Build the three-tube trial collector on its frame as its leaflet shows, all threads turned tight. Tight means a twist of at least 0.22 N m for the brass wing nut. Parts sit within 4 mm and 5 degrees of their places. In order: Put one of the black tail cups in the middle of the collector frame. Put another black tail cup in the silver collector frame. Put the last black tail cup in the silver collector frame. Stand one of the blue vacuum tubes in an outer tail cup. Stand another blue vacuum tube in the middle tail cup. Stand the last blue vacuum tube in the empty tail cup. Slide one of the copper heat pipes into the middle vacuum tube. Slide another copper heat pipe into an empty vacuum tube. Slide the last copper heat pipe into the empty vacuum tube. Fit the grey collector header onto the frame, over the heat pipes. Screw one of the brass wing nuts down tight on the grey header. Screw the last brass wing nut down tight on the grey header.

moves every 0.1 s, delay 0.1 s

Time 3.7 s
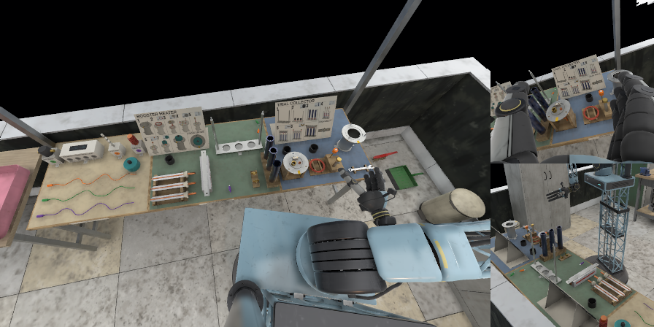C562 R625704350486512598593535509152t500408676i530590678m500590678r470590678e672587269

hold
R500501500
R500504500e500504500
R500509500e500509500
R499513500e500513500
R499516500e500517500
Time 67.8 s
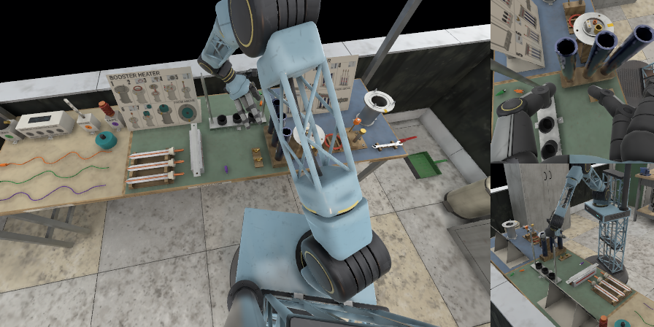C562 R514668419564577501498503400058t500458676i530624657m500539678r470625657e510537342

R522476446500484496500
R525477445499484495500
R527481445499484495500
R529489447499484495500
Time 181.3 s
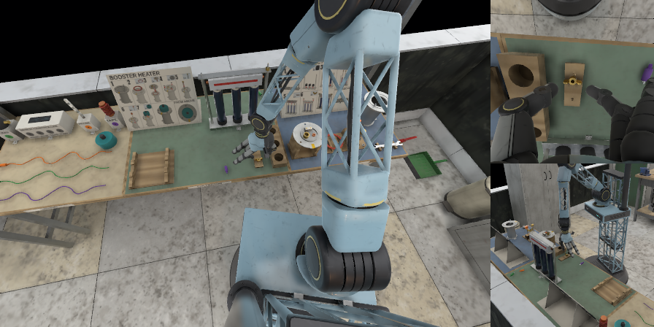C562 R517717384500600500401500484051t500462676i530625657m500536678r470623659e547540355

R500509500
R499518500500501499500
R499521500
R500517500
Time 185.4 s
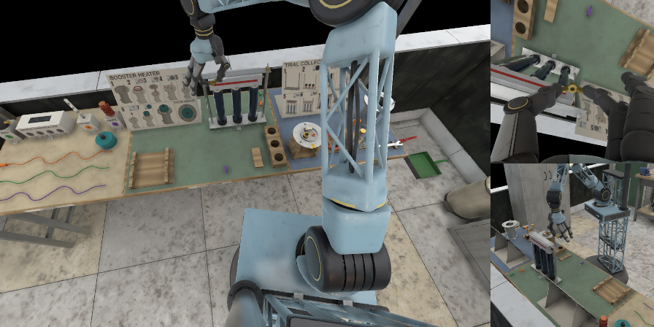C562 R461637432500600499412500452035t500470675i530594676m500529678r470603674e539538352

R467484541500494500500
R474496535500495500500
R481505527501496500500
R490507515
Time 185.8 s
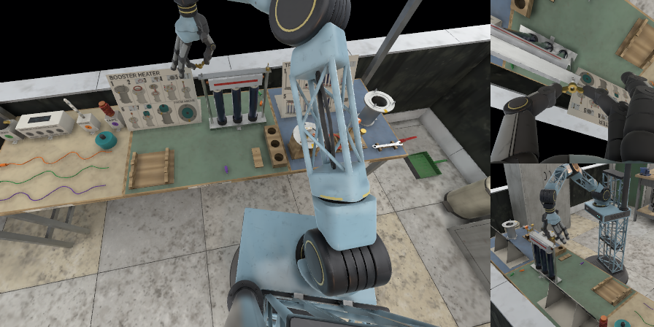C562 R451633447500600499416500446035t500470675i530594676m500529678r470603674e526553361

R496504506
hold
hold
R503503495
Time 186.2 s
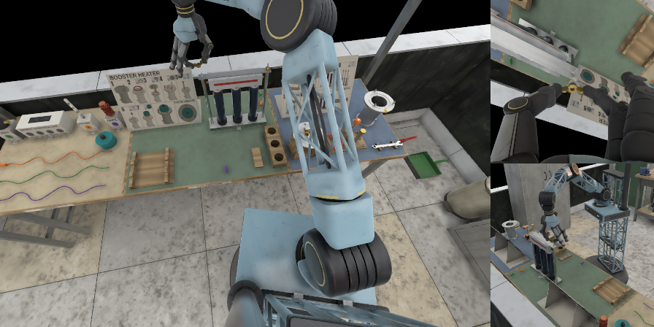C562 R449634448500600499416500445035t500470675i530594676m500529678r470603674e525554362

R505507490
R506510491
R503512495
R501513498
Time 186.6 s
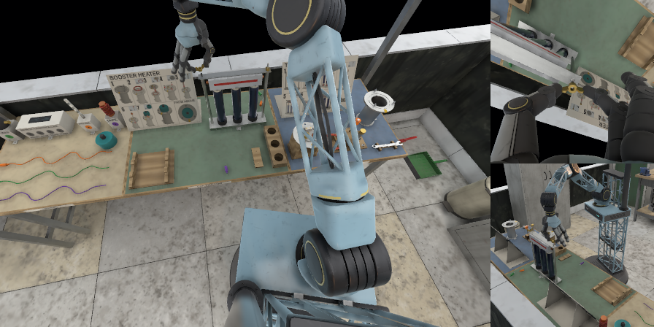C562 R451638445500600500416500446035t500470675i530594676m500529678r470603674e527552361

R500511499
R501505500
R500502500
hold
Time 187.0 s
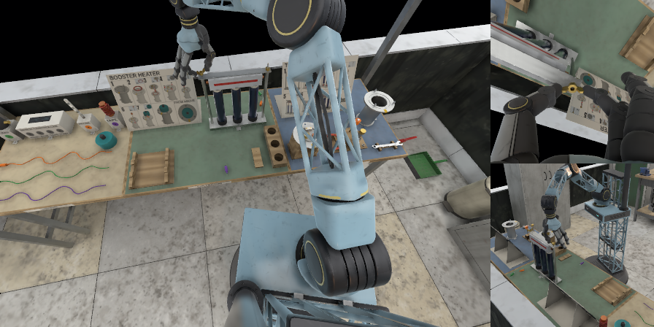C562 R451642445500600500416500446035t500470675i530594676m500529678r470603674e528552361

hold
R500503500
R500506500
R500507500
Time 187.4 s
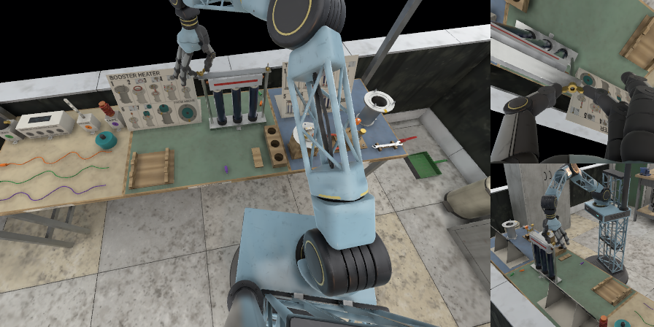C562 R451643445500600500416500446035t500470675i530594676m500529678r470603674e528553362

R500505500500501500500
R500503500500508500500
R500503500500516499500e498501500
R500503500500519499500
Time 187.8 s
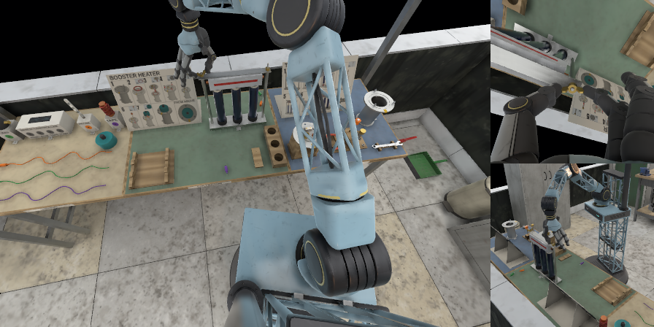C562 R451644445501600500410501455035t500470675i530594676m500528677r470603674e527553362

R500503500500520500500
R500503500500520500500
R500503500500519500500t500509498m500486496r500504498
R500503501500512500500t500503499m500495499r500501499
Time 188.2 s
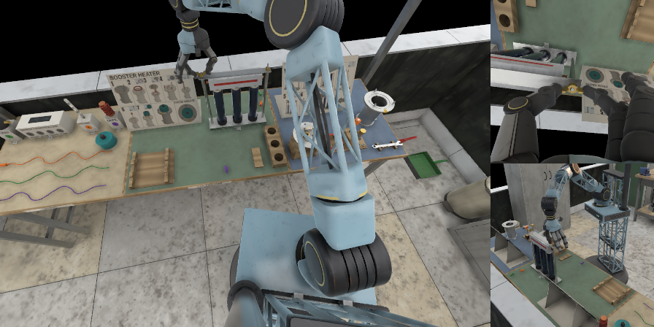C562 R451644445501600499402500482035t500470676i530594676m500528677r470603673e526552361

Rt500499500m500501500r500499500
Rr500499501
Rt500499500m500501500
Rt500499500
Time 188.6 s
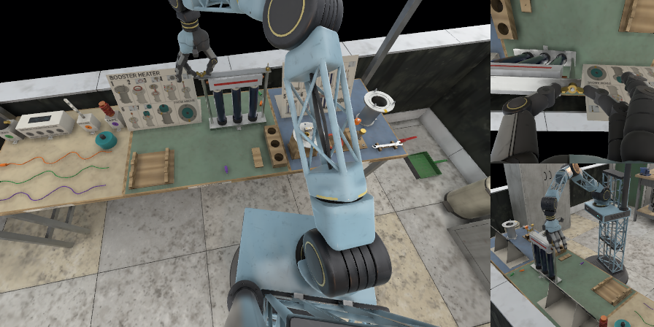C562 R451644445501600499401500486038t500468676i530594676m500530678r470604673e526552361

Rt500498500i500504498m500502500r500501499
Rt500498500r500502499
R499499498500501500500t500498500
R496497489500504500500i500510495r500508495
R491495480500506500500i500518490r500510493
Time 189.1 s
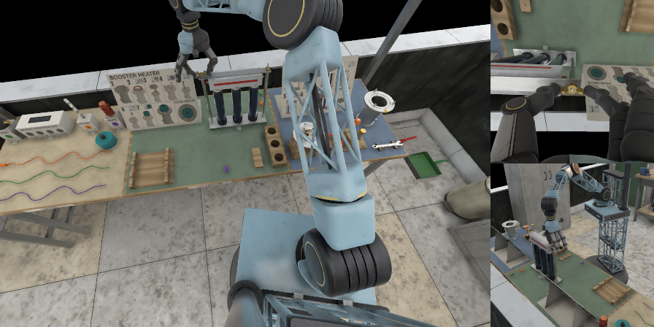C562 R451644444501600499401500487042t500466676i530598674m500532678r470606672e525551360

R483495482500508500500r500511492
R476498491500508500500i500511493
R475501501499508500500i500509494r500506495
R479501507499508500500i500508494r500506495
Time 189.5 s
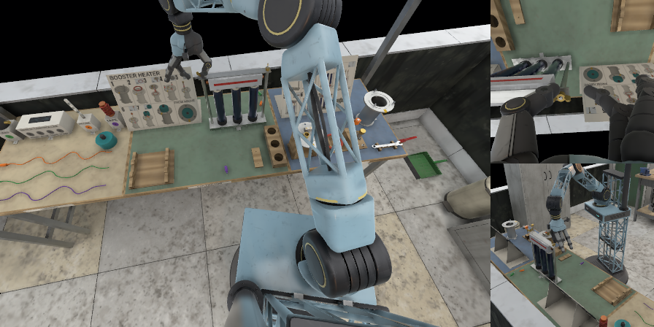C562 R443643439500600499400500498043t500465676i530615665m500532678r470617664e520551358

R484500514500508500500i500507494
R488500519501508500500i500504496r500505496
R496501522501508500500i500505496r500505496
R504501523500508500500i500503497
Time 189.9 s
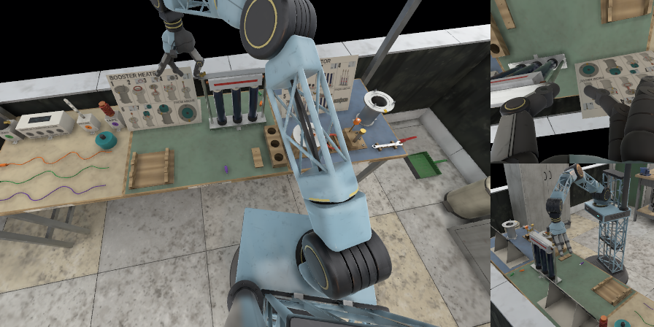C562 R437643445500600499401501510044t500465676i530620661m500532678r470622660e512559361

R512500520500508500500i500505496
R518501515500508500500i500502498r500502498
R522500507501507500500
R523500500501508500500t500498501
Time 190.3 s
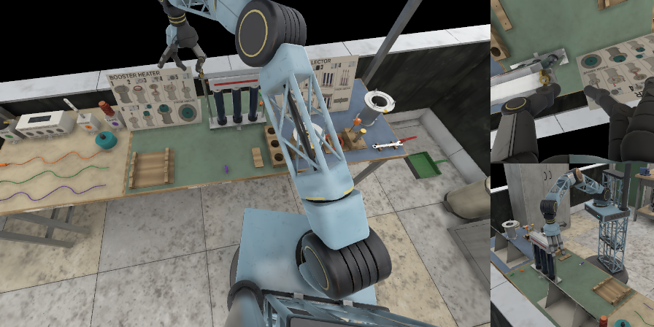C562 R442643452501600499403501522041t500467675i530624657m500532678r470622659e514561363

R519499492500508500500t500497501
R514499485500508500500r500503497
R506500482500508500500t500497501
R499499481500508501500t500497501
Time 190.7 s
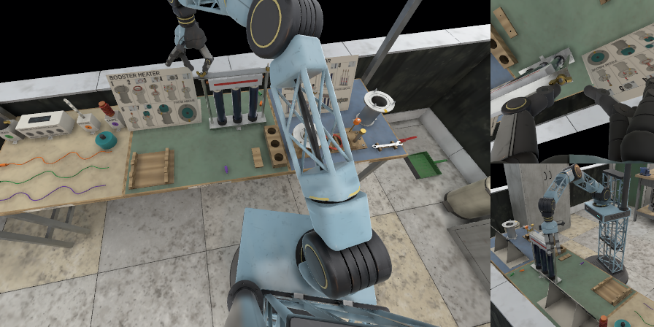C562 R449643449501600499406501534042t500466676i530624657m500532678r470622659e519553360

R490499485500508500500
R485500490500508500500t500498500
R480500497499508500500
R480500505499508500500t500501499
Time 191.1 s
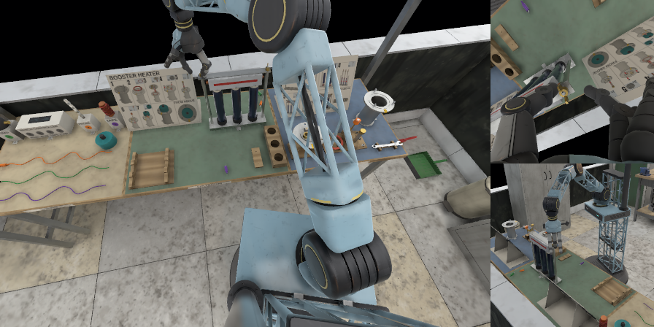C562 R444643443500600499411500545046t500462677i530624657m500532678r470622660e516552358

R483500513500508500500
R489501518500508500500t500504499
R497500522501508500500t500505499
R505501523501508500500t500506499
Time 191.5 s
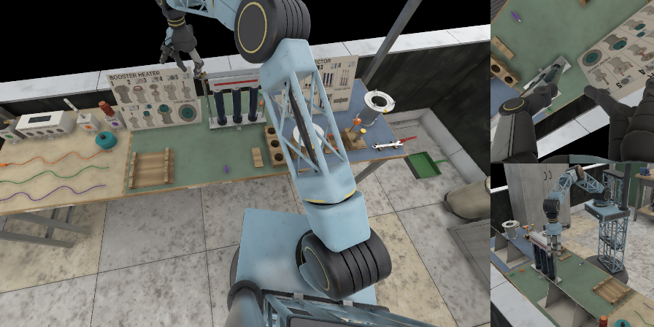C562 R438643449500600498417501555047t500461676i530625657m500532678r470622660e510561361

R513500520500508500500t500505499
R519500515500507500500t500504499
R523501507501507500500
R524500499501508500500
